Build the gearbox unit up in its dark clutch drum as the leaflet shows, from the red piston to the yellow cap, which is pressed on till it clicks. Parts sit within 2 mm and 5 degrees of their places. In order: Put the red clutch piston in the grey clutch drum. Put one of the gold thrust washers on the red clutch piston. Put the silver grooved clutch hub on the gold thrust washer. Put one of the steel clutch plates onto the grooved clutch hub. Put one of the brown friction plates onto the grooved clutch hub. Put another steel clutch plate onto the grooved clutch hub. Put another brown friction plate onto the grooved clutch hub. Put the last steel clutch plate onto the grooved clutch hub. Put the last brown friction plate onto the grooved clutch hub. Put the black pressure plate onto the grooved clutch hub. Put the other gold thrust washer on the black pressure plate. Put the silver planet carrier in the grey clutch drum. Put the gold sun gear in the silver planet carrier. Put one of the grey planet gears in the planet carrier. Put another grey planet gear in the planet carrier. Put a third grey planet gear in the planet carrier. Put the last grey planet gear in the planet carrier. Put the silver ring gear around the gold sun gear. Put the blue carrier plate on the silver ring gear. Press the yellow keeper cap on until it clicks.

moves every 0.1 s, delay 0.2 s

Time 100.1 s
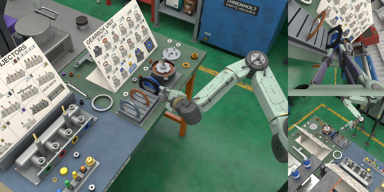C551 R516762471462546580533426559015e611726478

R484489477475501517500
R485489478476501516500
R487491480479500515500
R489492483482500513500
R493494488487500509500
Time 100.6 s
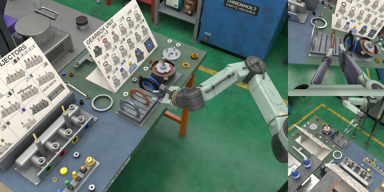C551 R507755457443564552552479583015e610740480

R495496493493500505500
R497498496497500503500
hold
hold
hold
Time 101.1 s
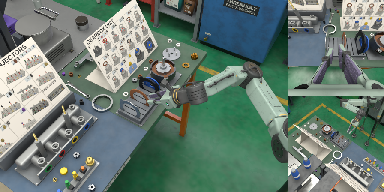C551 R504753452435564541554500584015e609745480

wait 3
R497502498
R492505496
R484509492
R478512489
R477513491
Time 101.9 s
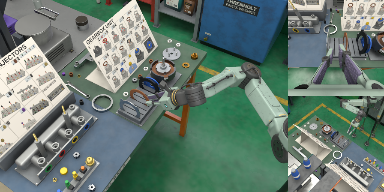C551 R500755450435564541553500584015e606745479

R479513495
R483513501
R487511505
R491509505
R494506504
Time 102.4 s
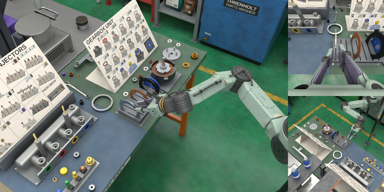C551 R490761449436564541554500584015e598747477

R497503502
hold
hold
R500500500500500500485
hold
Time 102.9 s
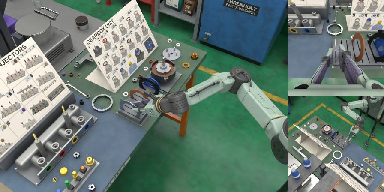C551 R488764450435564541554500584015e598749476

hold
hold
hold
hold
R500494500
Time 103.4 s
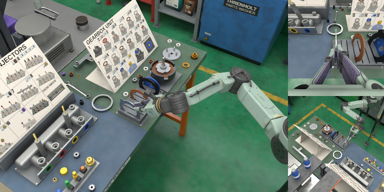C551 R488764450435564541554500584003e598749476

R500486500
R500473500
R500462500
R500452500
R501447500e495467494
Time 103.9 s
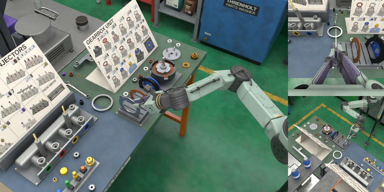C551 R488753450436565541553500585003e596743476

R502447502502500500500
R503451504505500498500
R505466509509501495500
R508478513514501492500
R511492519519500489500
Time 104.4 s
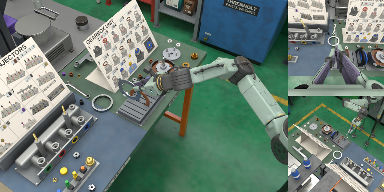C551 R489729452438565544553494584003e594729473

R514502524523500487500
R516507525524500486500
R516508525525500485500
R517508526526500484500
R517509528525500484500e514481497
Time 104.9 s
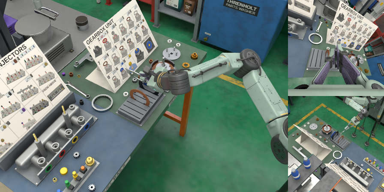C551 R496728463452555568547450573003e597717470

R519511531524500484500
R523514537525500484500
R526517541524500485500
R528520545524500485500e524504510
R527520544523500486500e522508510
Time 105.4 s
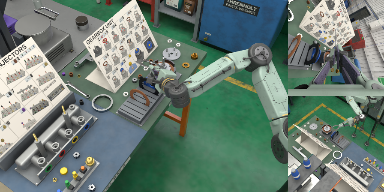C551 R507734481466529589525411539003e606709470

R525521541521501487500e519503506
R521520532516501490500
R514520521511500493500
R507528511
R502533503
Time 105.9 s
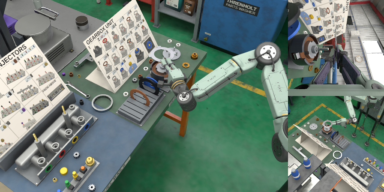C551 R520745502470502595502400503003e617710473

R500528500
R500516500
R500507500
R500502500501500500500
hold
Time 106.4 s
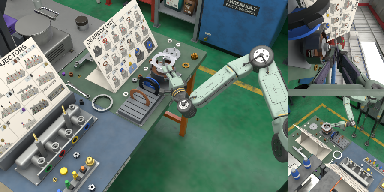C551 R522758503470501595500400501003e615716475

hold
hold
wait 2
R500502500497500499500
R500506500495500499500
R500509500494500499500
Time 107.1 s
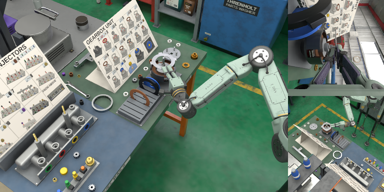C551 R521759503470501595500400501003e614717476

R501512501494500499500
R501512501496500499500
R500511500
R500510500
R500508500
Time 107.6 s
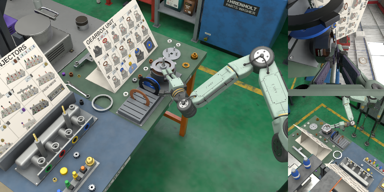C551 R522765504470511595498401511003e615719477

R500505500
hold
hold
hold
R500499500500500500510
R500499500500500500506
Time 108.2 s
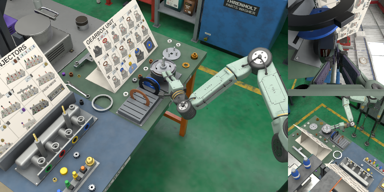C551 R522768504470511595498401511003e615721477

hold
hold
hold
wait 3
R502500494
R503500487
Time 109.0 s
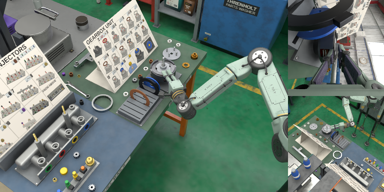C551 R522767504470511595498401511012e615721477

R504500481
R505500477
R506499473499500501500
R506499472497500502503
R504498475493501505503
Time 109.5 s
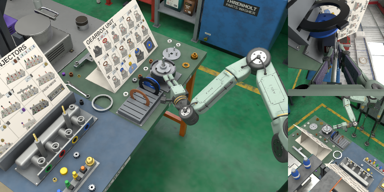C551 R524767493470511595498401511012e612720476

R500496479488501508500
R497494484483501511500
R495492488479501514500
R493491490476501516500e515509505
R493491490476501516500e516504504
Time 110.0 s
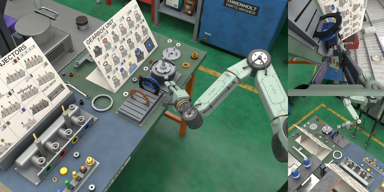C551 R524764482467530590516408536015e615725478

R493490489476501516500e515511505
R492490489475501517500e514520506
R492490489475501517500
R493490489476501516500
R492490488476501517500
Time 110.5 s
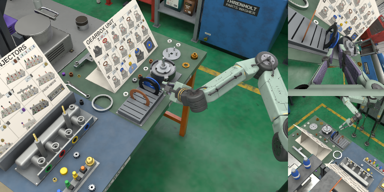C551 R519759476455555570542444571015e623733481

R492490489476501517500
R493491490478501515500
R494492492481501512500
R496495494487500509500
R498497496493500506500
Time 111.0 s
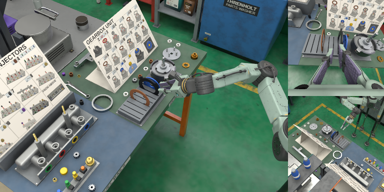C551 R516754470440564547553488584015e626745483

R499499498497500502500
hold
R500500500500500500500
hold
hold
hold
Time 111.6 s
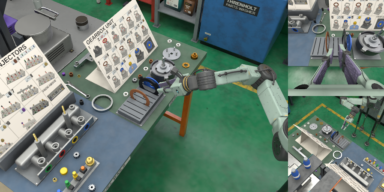C551 R515753469435564541554500584015e627751483

hold
R496502498
R491504496
R484508492
R478511489500500501500
R477513491
R478514495
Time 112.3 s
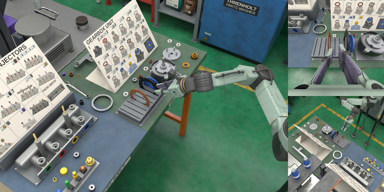C551 R510756467435564541553500584015e621751482

R482512501
R487511505
R491509505
R494507504
R497504502
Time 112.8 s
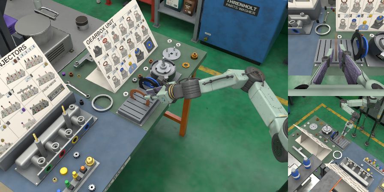C551 R500762466435564541554500584015e615754481

R499501501
hold
R500499500500500500485
hold
hold
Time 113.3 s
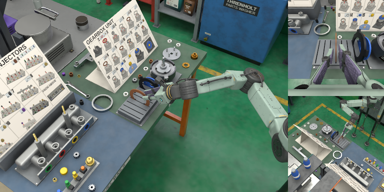C551 R498764467435564541554500584015e614755481

hold
hold
hold
hold
hold
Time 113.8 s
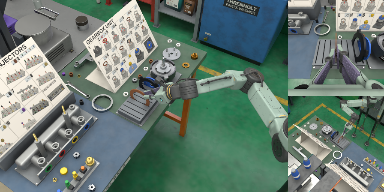C551 R498764467435564541554500584003e614754481

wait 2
R500494500
R500486500
R500475500
R500464500
R500453500
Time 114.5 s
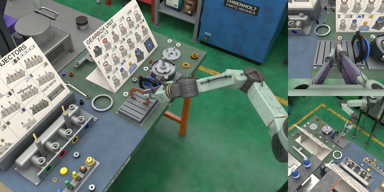C551 R498761467435564541554500584002e614753481

R500449500501500500500
R501447501502500500500e492465495
R502452502504501498500e494464494
R503464505508500496500
R504477508513500493500
